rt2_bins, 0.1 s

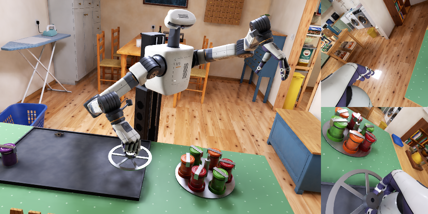R 340 -591 105, -1 -1 -100, 99 14 -1, 16, tips 15 26 124, 15 68 125, 6 45 63, -10 43 56, -22 41 51. L 629 -19 415, 0 0 -100, -100 0 0, 96, tips 15 12 123, 21 -106 124, 4 -106 125, -13 -107 122, -28 -104 102. Base. Camera 920 -1146 684, -57 71 -42, 75 65 9

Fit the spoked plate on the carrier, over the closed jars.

0 142 141 131 128 128 128 253 128 128 128 128 128 128 128 128 128 128 128 128 128 128 128 128 128 128 128 128 128 0 128 128 128 128 128 128 128 128 128 128 128 128 128 128 128 128 128 128
